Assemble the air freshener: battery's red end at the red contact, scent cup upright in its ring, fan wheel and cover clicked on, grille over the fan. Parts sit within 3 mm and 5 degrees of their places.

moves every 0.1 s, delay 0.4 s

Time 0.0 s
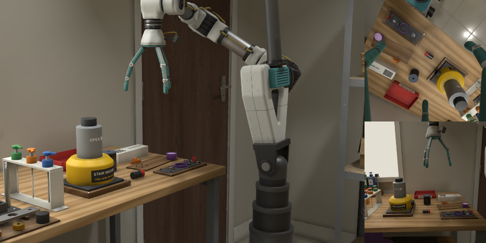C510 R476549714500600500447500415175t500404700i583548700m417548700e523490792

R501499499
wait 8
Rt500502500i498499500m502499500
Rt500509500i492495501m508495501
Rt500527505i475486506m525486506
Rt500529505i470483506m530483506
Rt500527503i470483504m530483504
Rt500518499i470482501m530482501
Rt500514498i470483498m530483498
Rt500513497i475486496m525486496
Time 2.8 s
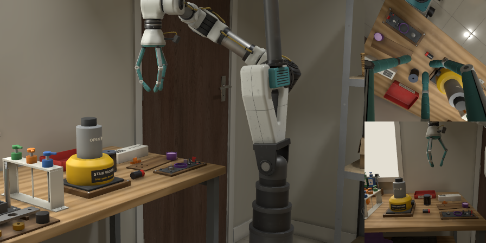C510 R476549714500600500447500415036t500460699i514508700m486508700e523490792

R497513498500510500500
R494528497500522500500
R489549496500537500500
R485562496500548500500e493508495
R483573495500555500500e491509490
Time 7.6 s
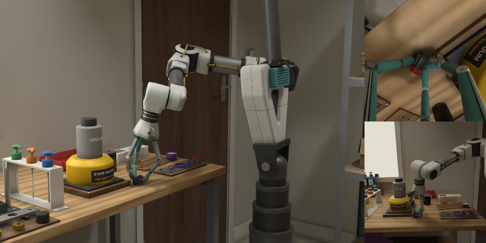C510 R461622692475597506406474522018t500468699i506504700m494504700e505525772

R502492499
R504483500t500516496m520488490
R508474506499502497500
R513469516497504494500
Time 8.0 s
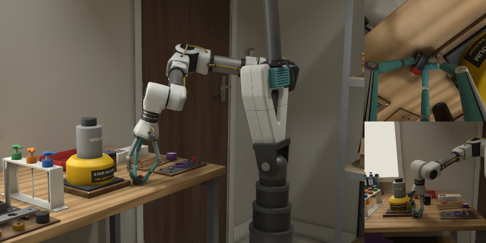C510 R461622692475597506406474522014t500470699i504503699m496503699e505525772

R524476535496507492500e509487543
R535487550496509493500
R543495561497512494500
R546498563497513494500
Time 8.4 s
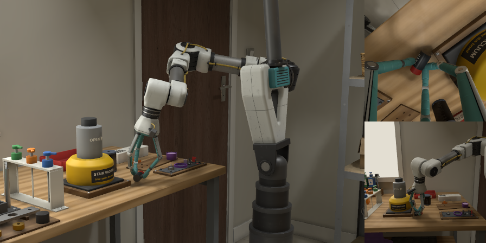C510 R463616693477597506406476523014t500470699i504503699m496503699e506522776

R546499564497513494500e528495567
R547499563497513494500
R546499563498513494500
R546499562499513493500
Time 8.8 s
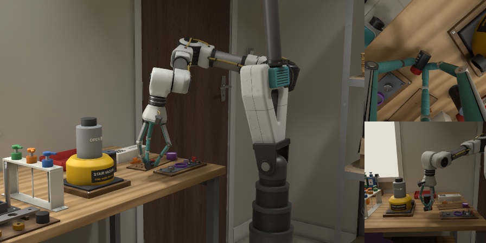C510 R475612711485599503407485535014t500470699i504503699m496503699e512519798

R543500560499512493500
R540500555499511494500e546499551
R532502543499508495500
R523504530500505497500
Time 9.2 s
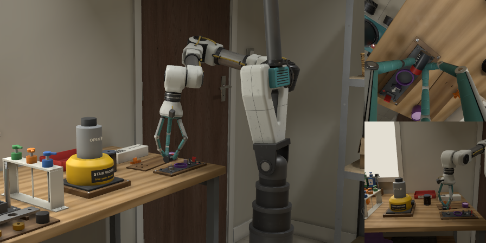C510 R492612734492600501413493550014t500470699i504503699m496503699e524518821

R512504515
R505502505501501499500
hold
R500499498
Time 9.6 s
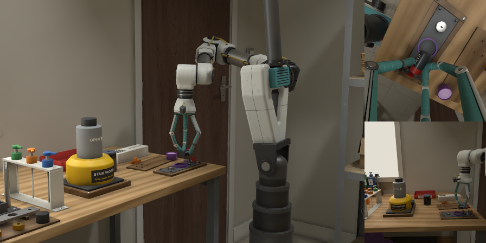C510 R505612753498600499420499560014t500470698i504503699m496503699e538518837

hold
hold
hold
hold
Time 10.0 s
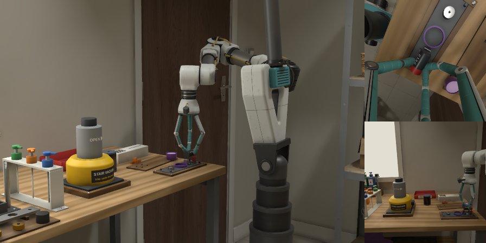C510 R507613755499600500421500561014t500470698i504503699m496503699e539518838

R499499498
hold
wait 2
R500501499
R500503500500499500500
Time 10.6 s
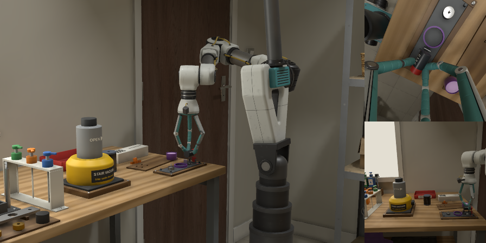C510 R507613755500600500421500561014t500470698i504503699m496503699e539518838

R500506500
R500508499
R500510498
R500511498
R501511499
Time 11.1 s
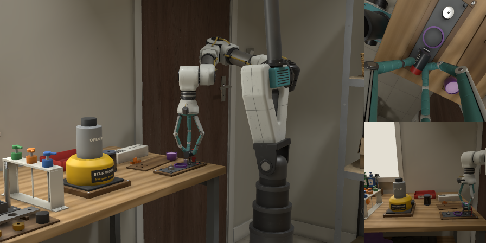C510 R507614755500600500420500561014t500470698i504503699m496503699e539519838

R501512499
R500514499
R500515499
R501513499
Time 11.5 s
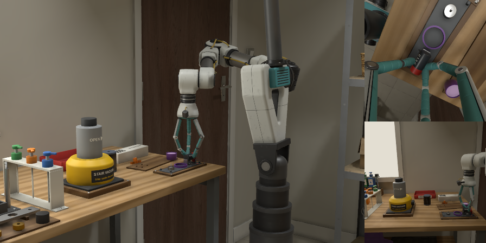C510 R507618755500600500420500560014t500470698i504503699m496503699e538522838

R501511499
R501501499m517488492
R501491499500500500500i479490490
R501489499
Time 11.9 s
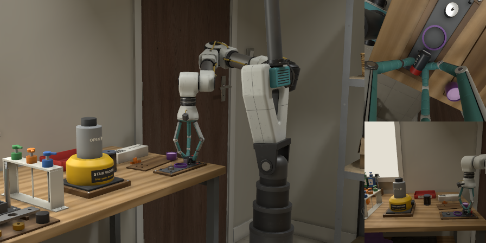C510 R507621755499600500420500560014t500470698i505503699m499503697e538524838

hold
hold
hold
hold
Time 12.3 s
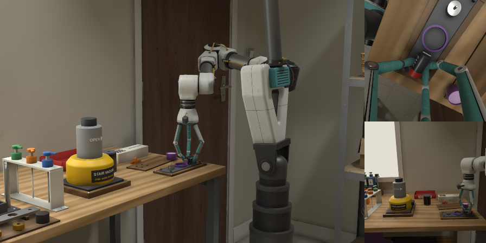C510 R507621755500600500420500560012t500471698i505501699m498502698e538524838

R499499497
R499499495
R499501495
R499502497
R500503499
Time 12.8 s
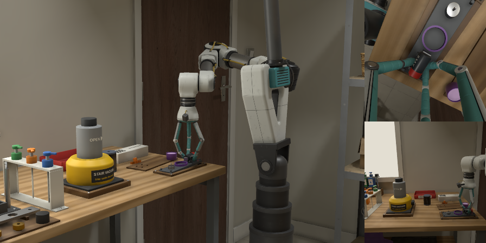C510 R507620755500600500420500560012t500471698i505501699m498502698e538523838

R500503499
R501503499
R501503499
hold
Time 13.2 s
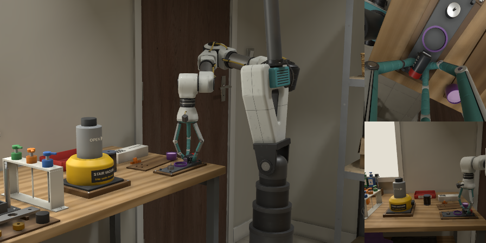C510 R506621755500600500420500560012t500472698i505502699m498502698e537524837

hold
hold
R500499498t500514497i480490491m517490492
R499499498t500508498i491496495m506496496
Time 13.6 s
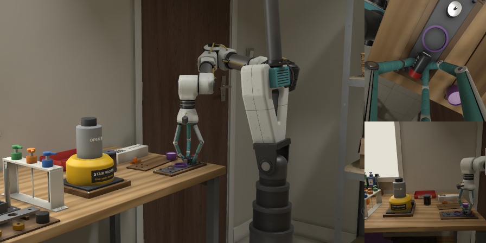C510 R507623755500600500420500560012t500472698i505502699m498502698e537525838

Rt500498500i512508499m486508500
R498498498t500492501i526516500m472516501
Rt500490501i527515501m470515502
R499498498i520511501m480510501
Rt500498501i507504501m493503501
Ri501501500m499500500
Ri499499500
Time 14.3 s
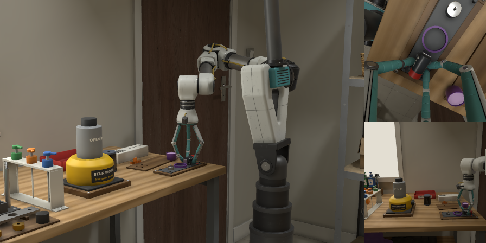C510 R506622755500600500420500560044t500466699i522513699m478513699e537525837

Rm501500500
hold
R500498499
R500492499e503493501
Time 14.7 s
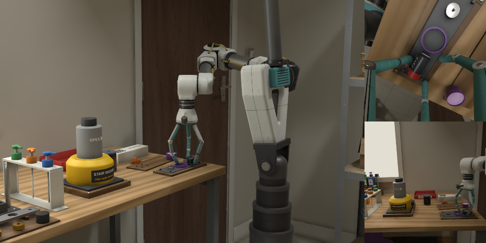C510 R506622755500600500420500560063t500462700i533519699m467519699e536525837

R500484499e505487501
R501478499
R499476501500499500500
R491476512500495500500
R481477525500489500500
R471484539501484500500
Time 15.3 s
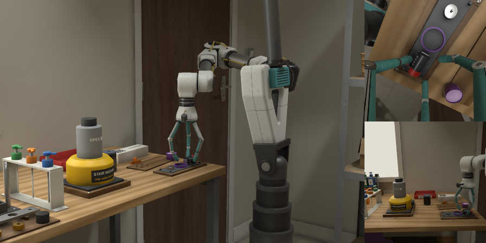C510 R506618755500600500420500560063t500462700i533519699m467519700e537521837

R466493546501481500500
R469503541501484500500
R477507530500489500500
R488505516
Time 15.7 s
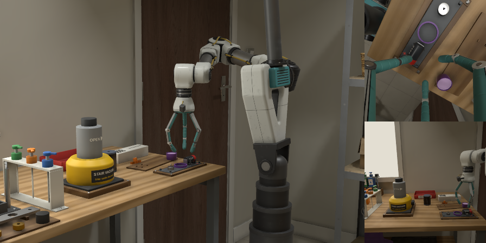C510 R499610764500600500413500549063t500462700i533519699m467519700e543518841

R495502506501498500500
hold
hold
hold
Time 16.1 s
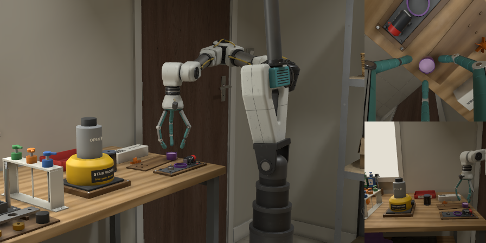C510 R491612774500600499407500537063t500462700i533519699m467519700e547522845

R501509499t500503499i498499500m502499500e500504501
R501518499t500505499i496498500m505497499e499507501
R501522498t500512497i486492497m515492497e498513502
R500518498t500501500i498499500m502499500e499513503
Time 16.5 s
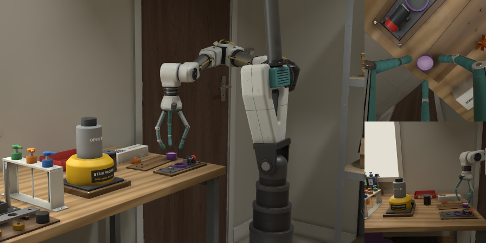C510 R491612775500600500407500537063t500462700i533519699m467519700e547522845

R500512498t500497501m497502501e500510503
R500505499i506504502m493504502e501502501
Re502499501
Rm499500500
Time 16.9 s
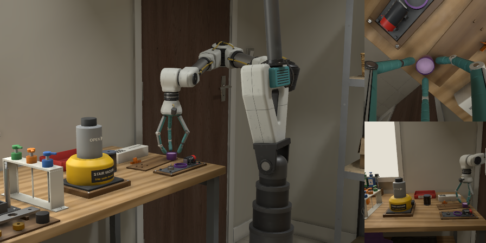C510 R491619775500600500407500537043t500471698i524513698m477514698e546525845

hold
Rt500503500i497498500m503498500
Rt500505500i496497500m504497500
Rt500505500i496497500m504498500
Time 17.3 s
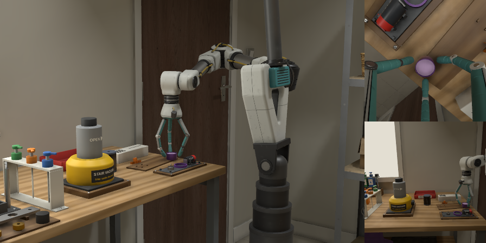C510 R491620775500600500407500537056t500466699i529517700m470517700e545525845

Rt500505500i495497500m505498500
Rt500505500i495498500m505498500
Rt500505500i495498500m504497500
Rt500501500i499500500m504497500
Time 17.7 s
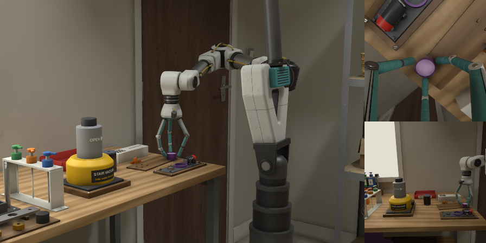C510 R491620775500600500407500537047t500471699i526515700m474515700e545525845

Rt500505499i493495498m507496498
Rt500515495i481488493m519489493
Rt500522493i472483489m527485489
R500498499t500521493
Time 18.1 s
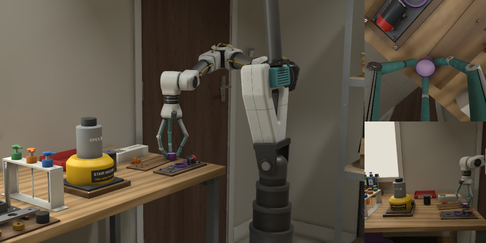C510 R491620775500600500407500537040t500474700i523514700m477513700e546525845

R500493499i472484489m526485490
R500485498t500520493i471483488m526484489
R501475496t500521493m527483489
R503470491i470482488m528483489
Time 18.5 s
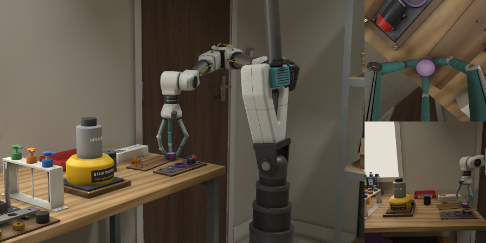C510 R491620775500600500407500537036t500477699i522513699m480513699e546525845

R507473475i470482487m529483488
R511480456t500522493i469481487
R515489440500500500500m530483488
R516496435i468481487e465491467
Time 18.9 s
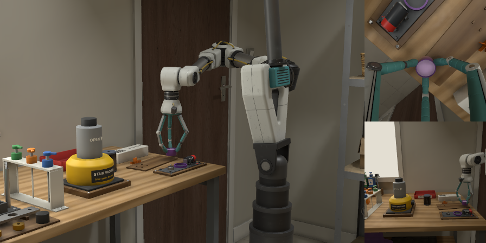C510 R491613774500600500407500537036t500477698i521513699m479513699e546522844

R516503437
R514510445
R511516461
R507518477
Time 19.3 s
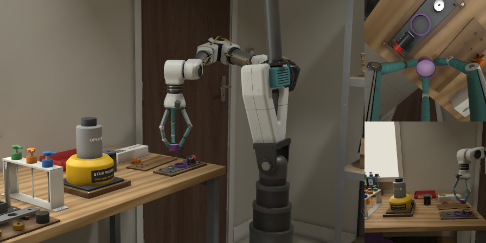C510 R496608757500600500407500537036t500477698i521513699m480513699e537517835

R503513490
hold
hold
hold
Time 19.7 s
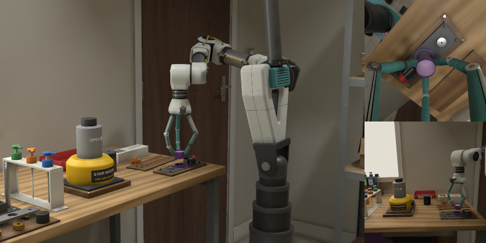C510 R500613741500600501407500537036t500477698i521513699m480513699e527518825

R501503500500500502500
R502506501
R502509501499500502500
R501509500
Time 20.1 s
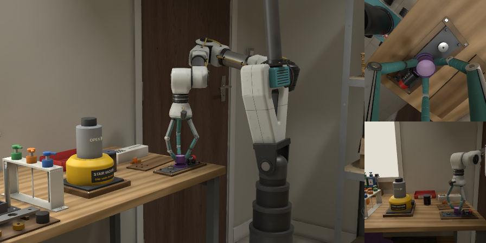C510 R500615741500600500407500537036t500477698i521513699m480513699e527520825

R501510499
R500511498
R500514499
R500515499
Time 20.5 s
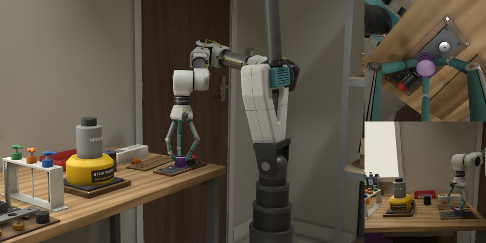C510 R500618741498600499407498537036t500477698i521513699m480513699e527522827

R500513499
R501511499
R501507499501501499500
R501503499
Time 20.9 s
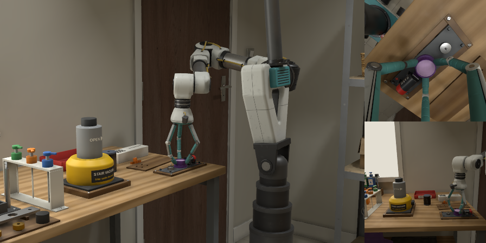C510 R500620741497600499407498537035t500477698i521512699m480512698e527524827

R501502499
hold
R501503499
hold
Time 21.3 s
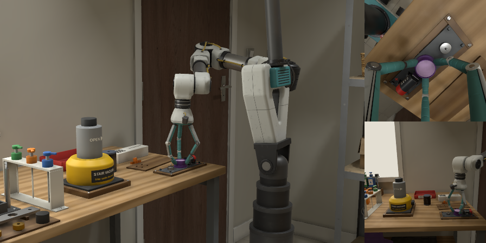C510 R500620741497600499407498538035t500477698i521512699m480512699e526524826

hold
R501502499t500512497i484491495m515491495
R501501499t500501500i500500501m500500501
Rt500499500i501500500m499500500
R500499499t500498500i501500500m499500500
R500493499t500498500i501500500m499501500e503492502
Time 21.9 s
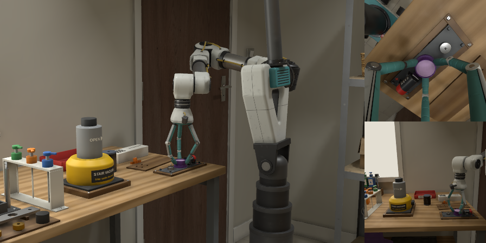C510 R500620741497600499407498538037t500476698i522513699m479513699e526523826

R500485499t500498500i501501500m498501500
R499477500t500497500i503502500m497502500
R493474502500499499500t500497500m496502500
R476478509498498496500t500497501
R459485516497497493500t500498501i501501500m498501500
